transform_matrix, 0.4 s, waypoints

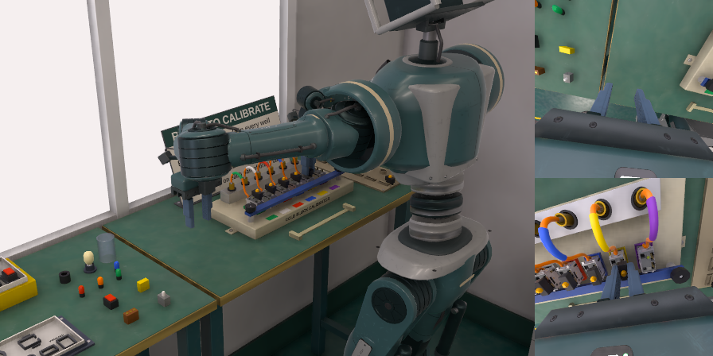R 438 -106 77, 1 0 -100, -1 -100 0, 14. L 365 358 126, 0 0 -100, 2 -100 0, 40. Base. Camera -692 1211 849, 64 -65 -42, -71 -70 0
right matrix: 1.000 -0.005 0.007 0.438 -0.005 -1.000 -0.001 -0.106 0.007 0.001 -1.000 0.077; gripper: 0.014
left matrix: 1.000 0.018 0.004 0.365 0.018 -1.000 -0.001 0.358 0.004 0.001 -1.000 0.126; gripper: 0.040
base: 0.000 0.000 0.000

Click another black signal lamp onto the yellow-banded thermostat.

right matrix: 1.000 -0.005 0.008 0.438 -0.005 -1.000 0.000 -0.106 0.008 0.000 -1.000 0.077; gripper: 0.029
left matrix: 1.000 0.017 0.005 0.364 0.017 -1.000 -0.002 0.358 0.004 0.002 -1.000 0.126
